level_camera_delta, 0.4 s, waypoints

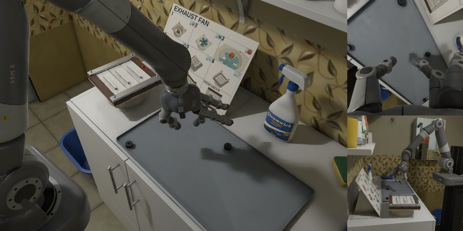R 33 679 640, 17 97 18, 98 -18 4, 37, tips 0 -34 175, 30 122 160, 0 26 178, -30 124 158. Camera 809, -1 71 70, 100 2 0

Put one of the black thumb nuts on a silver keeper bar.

R548510496490470499498t500503500i500503498m500501500r500501500
